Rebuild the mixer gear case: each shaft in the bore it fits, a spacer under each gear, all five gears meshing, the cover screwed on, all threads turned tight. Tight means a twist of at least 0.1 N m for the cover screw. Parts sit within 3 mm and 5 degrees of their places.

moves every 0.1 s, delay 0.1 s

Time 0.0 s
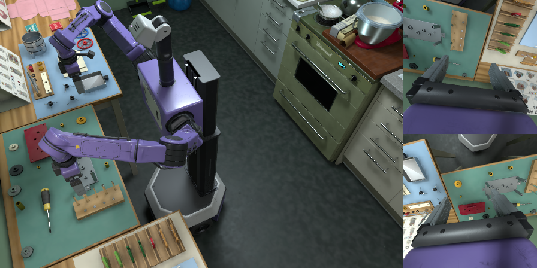C552 R372750508500600500544500410094e388716587 L398749390500600500544500410094e479715397

hold
R500497500 L500497500
R500490500e500491500 L500490500e500491500
R500481500e500481500 L500481500e500481500
R500473500e500473500 L500473500e500473500
R501471500e500471500 L501471501e500471500
R501474500e499473501 L501474500e500473499
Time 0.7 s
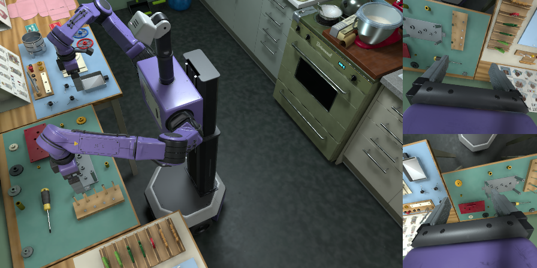C552 R372745508500600500544500410094e388711587 L398743390500600500544500410094e479710398

R500482500e499481501 L500482500e501480499
hold
hold
hold
hold
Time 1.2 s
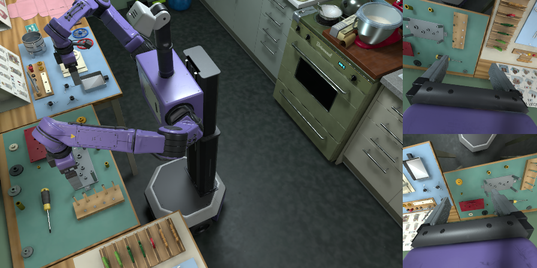C552 R372738508500600500544500410094e388703587 L398736390500600500544500410094e479703397

hold
hold
L501501500500502500500
L501504500500506500500
L502509500500512500500e504501498
L504514499500520499500e506501498
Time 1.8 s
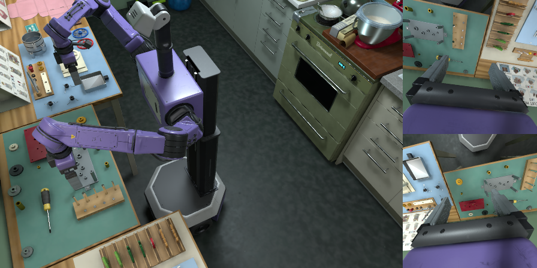C552 R372738508500600500544500410094e388703587 L399737390500600500541500409094e479703397

L506520499499527499500e509501498
L508525499499534499500e511502497
L508529500500539500500e513503496
L509531500500543500500e514504495
L510533501501544500500e514505495
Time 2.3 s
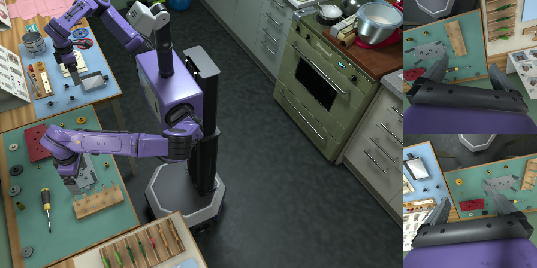C552 R372737508500600500544500410094e388703587 L401747390501600499498499400094e483704396

L511533503500544500500e513505495
L510532504501543500500e512505496
L509528505500539500500e511504496
L508524504501534500500e509504497
L507519504500527500500e507503497
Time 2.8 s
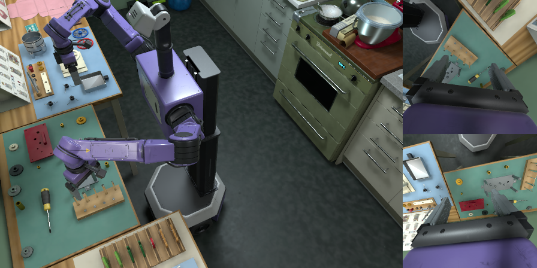C552 R372737508500600500544500410094e388704587 L405760391500600499441500419094e489706394

L505513503501519500500e505502498
hold
L501503501500504500500
hold
hold
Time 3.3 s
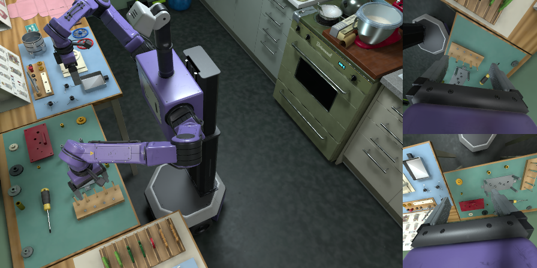C552 R372737508500600500544500410094e388703587 L407764392500600500425500434094e491707393

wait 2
R499500501500499500500
R497502501500496500500e501500501
R492505503500492500500e501500502
R488508504500488499500e502500503
R483511506500483499500e501501504
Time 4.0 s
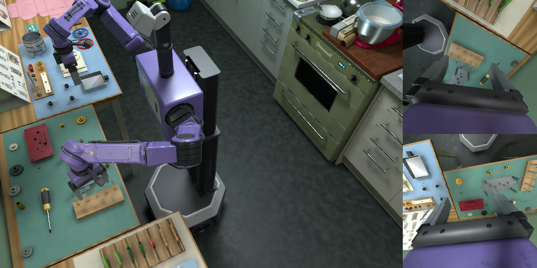C552 R371738508500600500548500412094e388703588 L407764392500600500425500434094e491707393

R479514508500479499500e501502505
R475517510499475500500e502502506
R472520513499472500500e502502507
R471521515499469500500e503502508
R469523518499467500500e502503508
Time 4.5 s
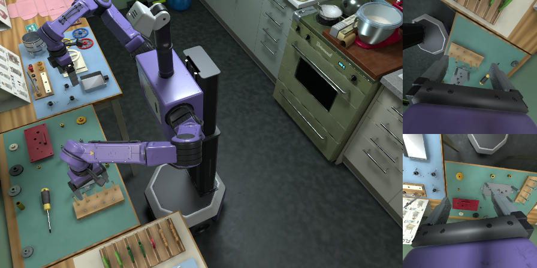C552 R362744511501600500572499430094e388704590 L407764392500600500425500434094e491707393

R468524520499466500500e503503508
R468524522500466501500e503503508
R470524523500466501500e503503508
R472523523500467502500e503503508
R475522523500470501500e503502508
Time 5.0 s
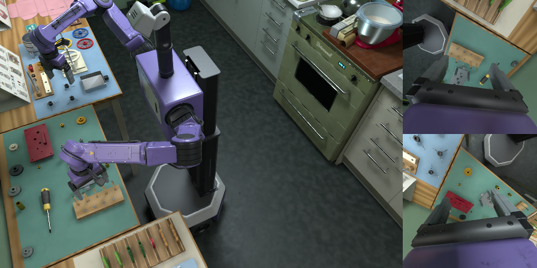C552 R349754520502600499596498472094e389705593 L407764392500600500425500434094e491707393

R478520522500473502500e503502507
R481518520500476501500e502502506
R485514517500480501500e502502505
R489510513501485501500e501501503
R493507508501490501500e501501502
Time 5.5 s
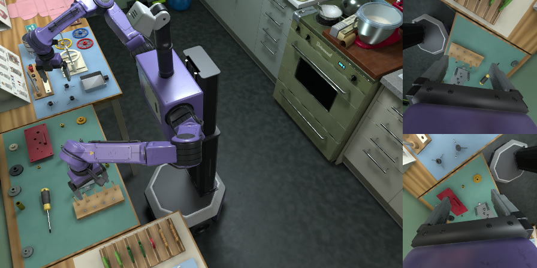C552 R340763528501600499599499511094e390707596 L407764392500600500425500434094e491707393

R496504504e500500501
hold
hold
hold
L498503502500503500460
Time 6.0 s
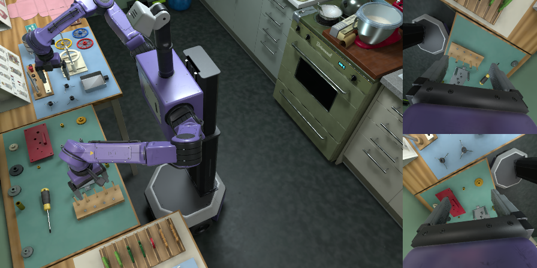C552 R338764531500600500598500520094e390707596 L407764392500600500425500434094e491707393

L495507503500507500460
L491513506500513500460
L487517509500518500476
L484521511500522500500
L483523512500524500500
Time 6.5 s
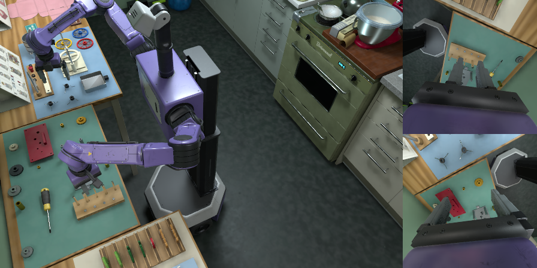C552 R338764531500600500598500519094e390707596 L404768393500600500418500443030e488708392

L483524512501524501500
L483524512501524501500
L483523512501524501500
L483523513500524500500
L482523513500524500500e480513496
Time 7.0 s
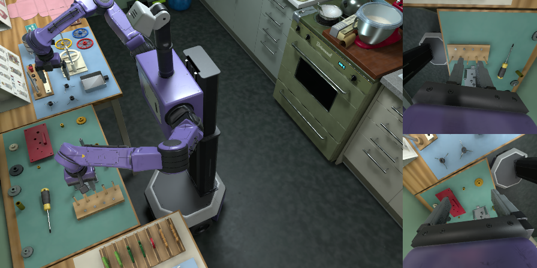C552 R338764530500600500598500519094e390707596 L397778398500600500403500475030e480712390

L483523513500524501500
L483524512500524501500
L483524512500524501500
L483524512500524500500
L483523512500524500500
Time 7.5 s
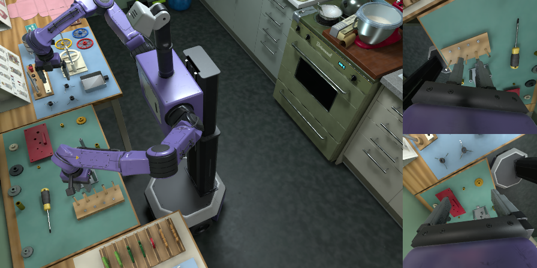C552 R338764530500600500598500519094e390707596 L389788404500600500401500514030e469718389

L485525511500522500500
L487526509500518501500
L492525506500512501500
L496520503
L499512501
